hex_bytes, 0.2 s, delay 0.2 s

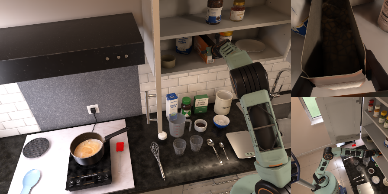R 327 627 1190, -15 49 86, 99 0 17, 54. Camera 2117, -4 62 78, 100 6 0

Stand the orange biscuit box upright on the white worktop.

82980C7E380080080059A
